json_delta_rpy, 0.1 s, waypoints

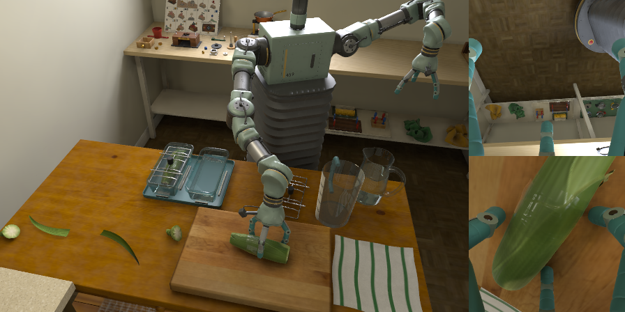R 725 -331 74, 28 -19 -94, -78 53 -34, 99, tips 0 -58 146, 50 29 146, -50 29 146. L 301 429 301, 0 0 -100, 0 -100 0, 142, tips 0 82 147, 71 -41 147, -71 -41 147. Base. Camera 1374 -588 1031, -74 18 -65, 24 97 0

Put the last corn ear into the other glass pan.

{"right": {"position": {"x": 0.9, "y": 0.3, "z": 0.4}, "rotation": {"roll": -0.4, "pitch": -0.1, "yaw": 0.0}, "grip": 0.52, "thumb": {"thumb_x": 0.0, "thumb_y": 13.9, "thumb_z": 0.0}, "index": {"index_x": -10.0, "index_y": -5.6, "index_z": 0.0}, "middle": {"middle_x": 9.5, "middle_y": -5.6, "middle_z": 0.0}}, "left": {"position": {"x": 0.2, "y": 0.1, "z": -0.1}, "rotation": {"roll": 0.1, "pitch": 0.0, "yaw": 0.0}}, "base": {"forward": -0.6, "left": 0.0, "turn_left": 0.0}}
